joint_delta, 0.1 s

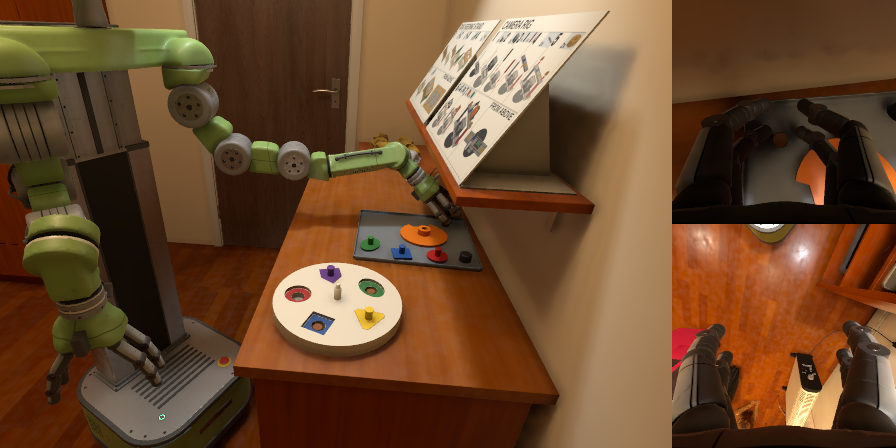R joints 20 -35 96 55 69 -158 3, 417 -321 26, 0 0 -100, 70 71 0, 126, tips 18 -74 147, 18 74 147, -18 74 147, -18 -74 147. L joints 36 34 38 28 35 -61 82, 728 593 53, 73 23 -64, 29 -96 0, 28, tips 18 22 146, 18 -22 146, -18 -22 147, -18 22 147. Torso joints 535. Base. Camera 946 -510 551, -44 77 -46, 86 51 3

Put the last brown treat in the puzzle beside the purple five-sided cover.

L504492491503502515485501t500500500i500499500m500500500r500500500 B500500500
